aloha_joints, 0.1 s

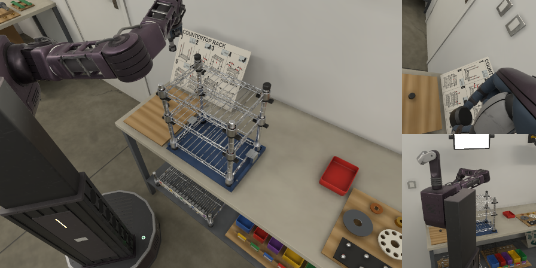R joints 70 132 -71 109 116 -57 -24, 219 -524 435, -5 -2 -100, 100 -2 -5, 14, tips 12 20 105, 12 55 106, 6 38 53, -9 36 47, -18 35 43. Torso joints 791. Base. Camera -630 -494 934, 64 -8 -76, -19 -98 -6
[1.218, 2.305, -1.235, 1.902, 2.021, -0.994, -0.412, 0.17, 0.012, 0.020, 0.105, 0.012, 0.055, 0.106, 0.006, 0.038, 0.053, -0.009, 0.036, 0.047, -0.018, 0.035, 0.043, 0.791, 0.000, 0.000, 0.000]

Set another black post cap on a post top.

[1.218, 2.310, -1.233, 1.910, 2.020, -0.993, -0.408, 0.00, 0.013, 0.029, 0.102, 0.014, 0.045, 0.103, 0.006, 0.037, 0.054, -0.008, 0.035, 0.048, -0.018, 0.035, 0.043, 0.791, -0.003, 0.004, 0.000]
